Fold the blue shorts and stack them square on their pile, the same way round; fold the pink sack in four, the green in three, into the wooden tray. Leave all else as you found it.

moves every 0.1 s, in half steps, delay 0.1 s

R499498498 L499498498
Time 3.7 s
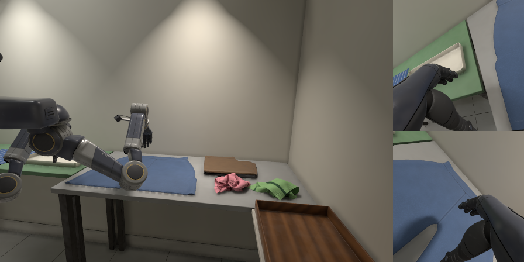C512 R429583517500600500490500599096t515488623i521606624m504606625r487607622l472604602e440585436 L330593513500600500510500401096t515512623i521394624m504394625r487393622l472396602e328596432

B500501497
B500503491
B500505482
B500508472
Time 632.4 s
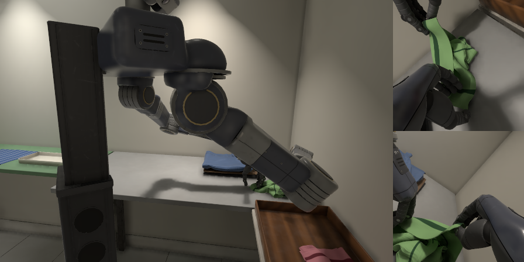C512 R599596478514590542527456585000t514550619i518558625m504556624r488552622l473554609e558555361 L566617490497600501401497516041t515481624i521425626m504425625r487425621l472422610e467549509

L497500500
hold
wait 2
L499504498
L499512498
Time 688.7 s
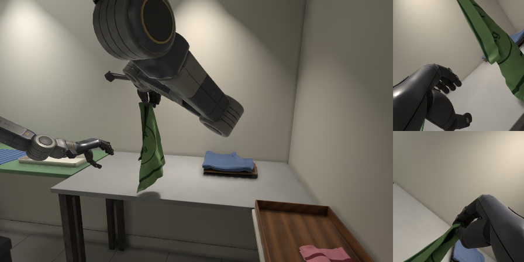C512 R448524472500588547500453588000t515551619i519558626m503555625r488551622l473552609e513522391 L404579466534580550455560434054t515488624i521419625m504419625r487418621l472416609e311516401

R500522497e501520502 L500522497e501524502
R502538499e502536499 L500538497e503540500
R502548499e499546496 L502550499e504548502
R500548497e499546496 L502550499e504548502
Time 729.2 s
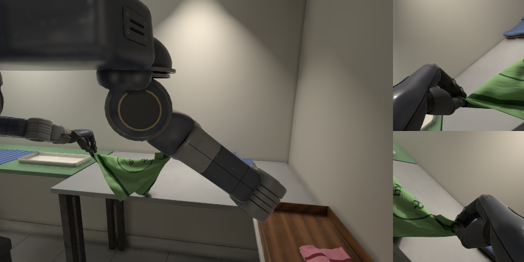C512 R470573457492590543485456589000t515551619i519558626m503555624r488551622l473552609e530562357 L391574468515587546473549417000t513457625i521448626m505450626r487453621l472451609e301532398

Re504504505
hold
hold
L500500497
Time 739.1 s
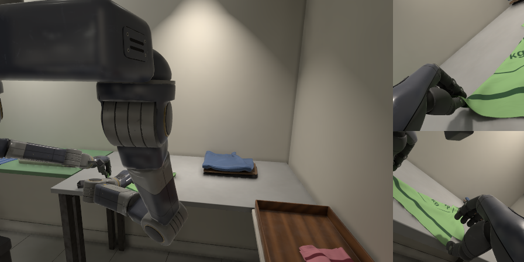C512 R429614467522579557524438575044t515517624i521576626m504576625r487576622l472579609e478586374 L391612504511591539475541412000t513457625i521448626m505450626r487453621l472451609e319551415

R500528500
R500522500500500500500
R500512500
hold
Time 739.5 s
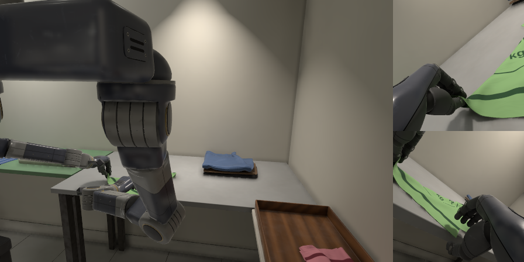C512 R429619467523579557525438575044t515517624i521576626m504576625r487576622l472579609e477586374 L391612504511591539475541412000t513457625i521448626m505450626r487453621l472451609e319551415

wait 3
R502498499
R503500500
hold
hold
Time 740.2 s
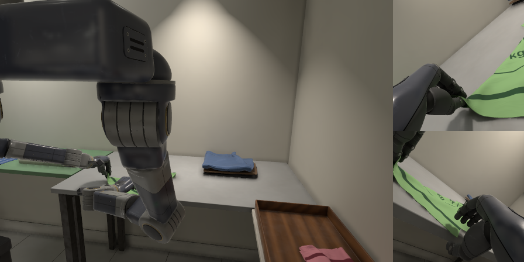C512 R429619468522579557525439575044t515517624i521576626m504576625r487576622l472579609e477586375 L391612504511591539475541412000t513457625i521448626m505450626r487453621l472451609e319551415

hold
R502500496
R502504499
R502510499
R502510499
R502510499
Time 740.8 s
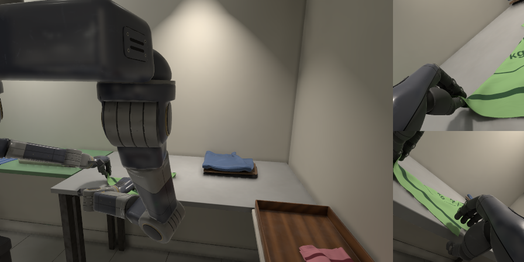C512 R429621468523579557525439575044t515517624i521576626m504576625r487576622l472579609e477586375 L391612504511591539475541412000t513457625i521448626m505450626r487453621l472451609e319551415

R502508499
R500506497
R500504497
R500504497
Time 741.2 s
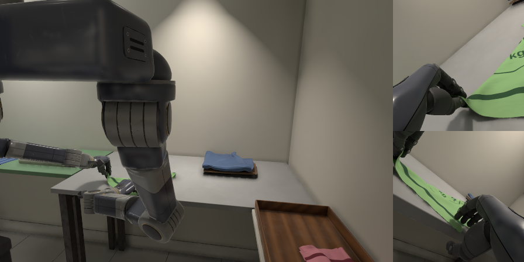C512 R429623468522579557524439575044t515517624i521576626m504576625r487576622l472579609e476586375 L391612504511591539475541412000t513457625i521448626m505450626r487453621l472451609e319551415

R502504499
R502502499
R502502499
R500504497
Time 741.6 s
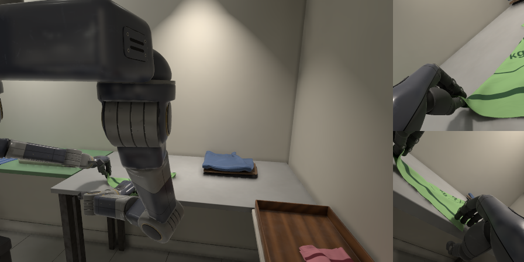C512 R429624468522579557525439575044t515517624i521576626m504576625r487576622l472579609e476586375 L391612504511591539475541412000t513457625i521448626m505450626r487453621l472451609e319551415

hold
R502502499
R502502499500498500500
Ri500498500
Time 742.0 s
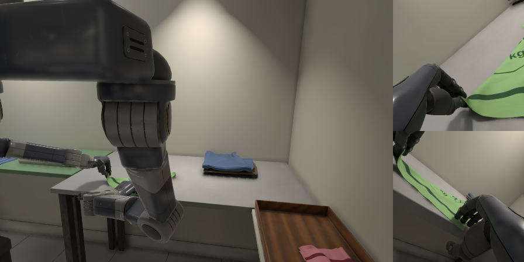C512 R429624468522579558524438575045t515517624i521577626m504577625r487576622l472579609e476586375 L391612503511591539475541412000t513457625i521448626m505450626r487453621l472451609e319551415

hold
Rt500502500r500495500l500495500 L502498496
R501500494t501509499i500495499m500498499 L502498493
R501498492t500501500i500498500m500499500 L501498492
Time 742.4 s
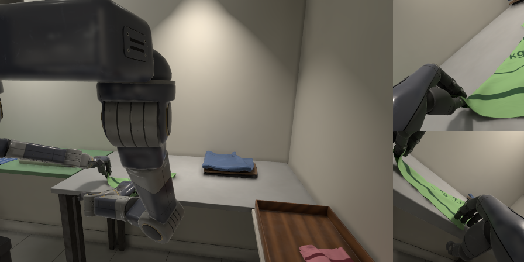C512 R429624468522578558524438575044t515518624i521577626m504577625r487574622l472576609e476586374 L391612503511591539475541412000t513457625i521448626m505450626r487453621l472451609e319551415

R501498492t501510498i500493499m500496499r500498500l500498500 L502498489
R501498492t500501500i500497500m500498500 L502498489
R501498492t500501501i500495500m500496501 L502500489e500494503
R501498492t499500501i500495500m500496501r500498500l500498500 L502500489e500494503
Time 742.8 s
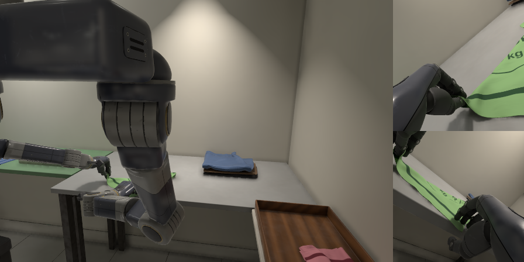C512 R429623466522579558524438575035t515524624i521574626m504574625r487571622l472573609e477587373 L391612501511591539475541412000t513457625i521448626m505450626r487453621l472451609e318551414

R502496493m500495500 L502498489e499500498
R502498493t500504500i500494500m500494499r500496500l500496500 L500498490e499502498
R501498492t500503500i500494500m500494500 L500498490e499500498
Rt500504500i500494500m500494500r500496500l500495500 L502498489e498500497
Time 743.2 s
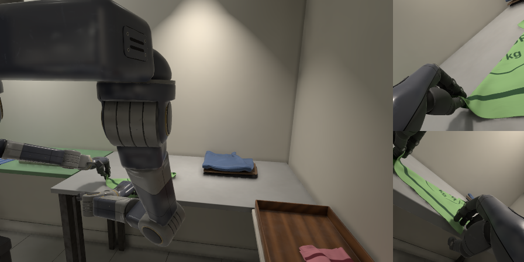C512 R429623465522578558524438575029t515527624i521570626m504570626r487567622l472570609e477587372 L391612500511591539475541412000t513457625i521448626m505450626r487453621l472451609e317551413

R502498496i500494499m500494499 L502498489e500502497
R503496498t500504500i500492499m500493499r500495500l500495500 L501498492e500504497
Rt500502500i500495499m500496499 L502498496498500501500e501502502
R502496499t501511497i499493498m500496499r500495500l500496500 Le502500503
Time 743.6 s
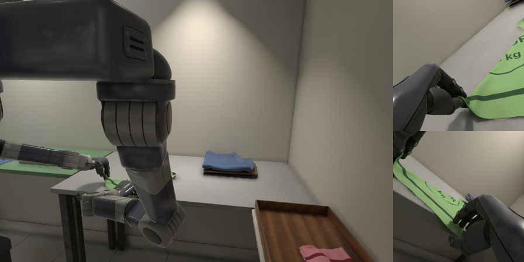C512 R429622465522578558524438575019t515531624i521564626m504565626r487563622l472564609e477587372 L391612498511591539475541412000t513457625i521448626m505450626r487453621l472451609e317551412

R502496499t502524491i499486495m501492497r500496500l500496500
R503494500t504533484i499480493m501490496
R503492500m500492497r500498500
R502490499t503520489i499485494m500495498r500498500l501498500
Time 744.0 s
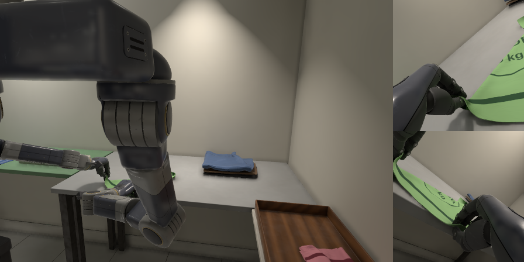C512 R430621465522579558524438575000t516547619i521557624m504557623r487558622l472560609e477587372 L391612498511592539475540412000t513457625i521448626m505450626r487453621l472451609e317551412

R502488499t503520489i499484494m500495498r500498500
Rt503521489m500494498r500498500l500498500
R502496499i499483493r500498500l500498500
Rt503522488i498482493m501493498r500497500l500497500
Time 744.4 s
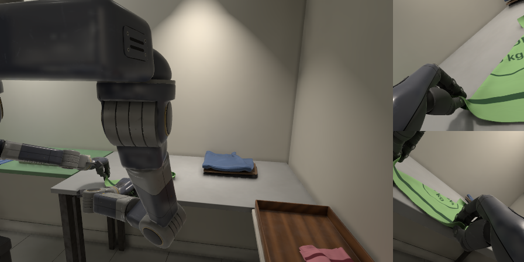C512 R430620465522579558524438575000t516548620i521557624m504555623r487556622l472558609e478587372 L391612498511592539475540412000t513457625i521448626m505450626r487453621l472451609e317551412

hold
R502498499t504523487i500481492l500498500
Ri501480492m500494498r500498500
Rl500499500
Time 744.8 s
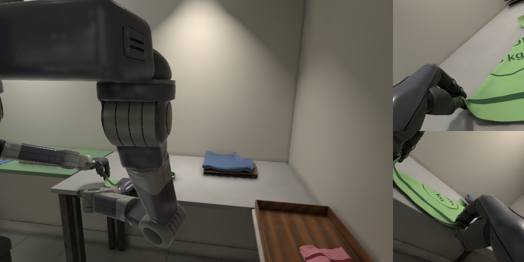C512 R430619466522579558524438575000t515547620i518557625m504554623r487553622l472555609e478587372 L391612498511592539475540412000t513457625i521448626m505450626r487453621l472451609e317551412

hold
Rt505524487m501494498l500499500
Ri503479491
Rt505525486l500499500
